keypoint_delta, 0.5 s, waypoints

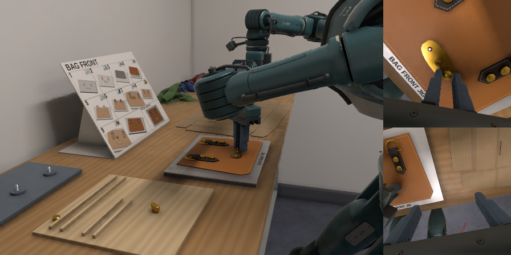R 195 204 1104, 0 100 0, 30 0 95, 92. L 136 335 958, 0 100 -1, -45 0 89, 18. Base. Camera 371, 0 28 96, 100 1 0

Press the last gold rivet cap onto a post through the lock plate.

R500500500500500500499500500 L495481496499500504503500496 B500500500
